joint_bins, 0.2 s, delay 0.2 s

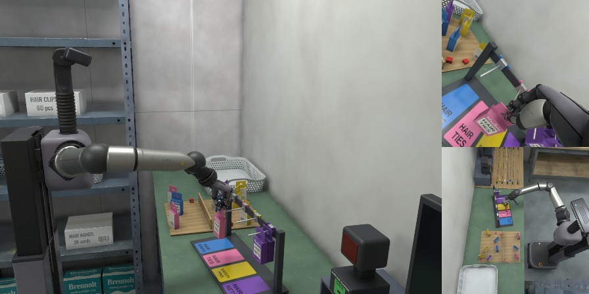R joints 131 63 41 87 -77 -43 8, 575 -318 204, 0 0 -100, 98 18 0, 0, tips 13 33 104, 20 44 106, 5 44 105, -9 36 48. Torso joints 822. Base. Camera 324 -1436 721, 21 94 -26, 98 -21 1

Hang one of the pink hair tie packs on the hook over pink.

122 127 131 123 134 136 123 0 128 128 128 128 128 128 128 128 128 128 128 128 128 128 128 128
